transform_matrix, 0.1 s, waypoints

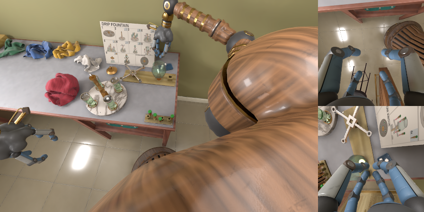R 696 -446 1025, -2 25 -97, -15 -96 -25, 21, tips 0 -20 178, 20 0 178, 0 20 179, -20 0 179. L 459 359 1050, 0 0 -100, 0 -100 0, 90, tips 0 55 179, 55 0 179, 0 -55 179, -55 0 179. Base. Camera 89 -36 1607, 39 -26 -89, -55 -83 0
right matrix: 0.988 -0.150 -0.020 0.696 -0.141 -0.957 0.253 -0.446 -0.058 -0.247 -0.967 1.025; gripper: 0.021; thumb: 0.000 -0.020 0.178; index: 0.020 0.000 0.178; middle: 0.000 0.020 0.179; ring: -0.020 0.000 0.179
left matrix: 1.000 0.001 -0.002 0.459 0.001 -1.000 0.000 0.359 -0.002 0.000 -1.000 1.050; gripper: 0.090; thumb: 0.000 0.055 0.179; index: 0.055 0.000 0.179; middle: 0.000 -0.055 0.179; ring: -0.055 0.000 0.179
base: 0.000 0.000 0.000

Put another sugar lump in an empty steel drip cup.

right matrix: 0.969 -0.249 -0.015 0.703 -0.235 -0.934 0.270 -0.472 -0.081 -0.258 -0.963 0.972; gripper: 0.020
left matrix: 1.000 0.001 -0.002 0.460 0.001 -1.000 0.000 0.359 -0.002 0.000 -1.000 1.050; index: 0.054 0.000 0.179; middle: 0.000 -0.054 0.179; ring: -0.054 0.000 0.179
